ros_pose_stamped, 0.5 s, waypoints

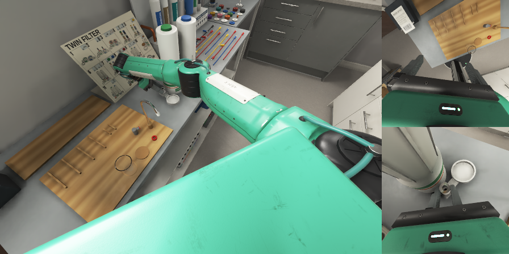R 726 -142 38, -20 -62 -76, -95 30 1, 26. L 403 300 384, 0 0 -100, 0 -100 0, 110. Base. Head -25 57. Camera 118 -28 580, 49 -24 -84, -43 -90 0
right_pose: {position: {x: 0.7256, y: -0.1419, z: 0.0379}, orientation: {x: 0.557, y: -0.754, z: 0.203, w: 0.284}}
right_gripper: {position: 0.0260}
left_pose: {position: {x: 0.4025, y: 0.3003, z: 0.3838}, orientation: {x: 1.000, y: 0.001, z: -0.001, w: 0.001}}
left_gripper: {position: 0.1100}
base: {forward: 0.0000, left: 0.0000, turn_left: 0.000}
head: {pan: -0.444, tilt: 0.989}

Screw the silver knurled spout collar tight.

right_pose: {position: {x: 0.7245, y: -0.1415, z: 0.0379}, orientation: {x: 0.654, y: -0.673, z: 0.237, w: 0.251}}
right_gripper: {position: 0.0410}
left_pose: {position: {x: 0.4030, y: 0.3002, z: 0.3837}, orientation: {x: 1.000, y: 0.001, z: -0.001, w: 0.001}}
head: {pan: -0.443, tilt: 0.988}
